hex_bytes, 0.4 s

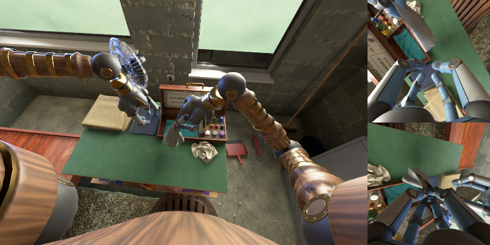R -17 538 333, -57 82 4, -53 -41 74, 0, tips 0 -8 179, 9 2 180, -1 12 185, -10 2 183. L -173 559 383, 25 97 -2, 7 -4 -100, 30, tips 0 25 179, 25 0 179, 0 -25 179, -25 0 179. Camera 1707, 0 85 53, 100 0 0

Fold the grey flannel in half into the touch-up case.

80E8367E08337CD7FCFFF80080080080080080080080080080080080068C7F174C800800800D328008138008158008008007E18007E2800800
